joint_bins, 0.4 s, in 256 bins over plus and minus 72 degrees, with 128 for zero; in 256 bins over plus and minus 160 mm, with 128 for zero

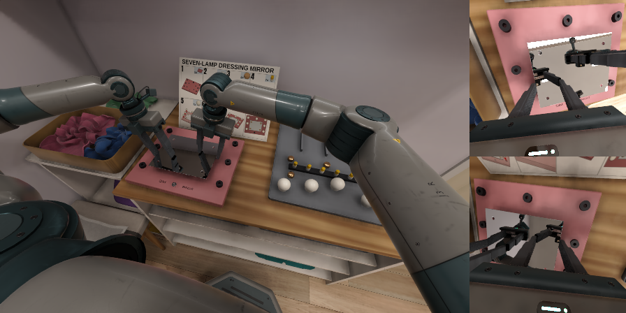R joints 84 -15 -88 75 -96 81 -97, 507 290 72, -2 19 -98, 12 -97 -20, 61. L joints 67 85 -71 121 95 -80 42, 440 447 71, 2 -20 -98, 12 -97 20, 61. Torso joints 647. Base. Head 22 49. Camera 127 34 569, 60 25 -76, 38 -93 0

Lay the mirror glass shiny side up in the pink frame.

127 128 127 128 127 127 128 119 127 128 127 127 127 130 127 119 128 128 128 128 128 128
